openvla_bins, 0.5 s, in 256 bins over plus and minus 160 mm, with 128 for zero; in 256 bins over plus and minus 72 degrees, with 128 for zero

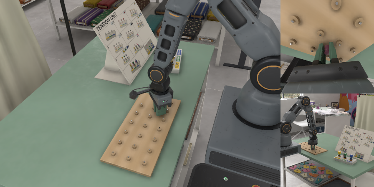R 77 66 977, 4 78 63, -32 -59 74, 14. Base. Camera 701, -4 -77 -63

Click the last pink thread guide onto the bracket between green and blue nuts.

131 70 132 128 135 134 22 128 128 128
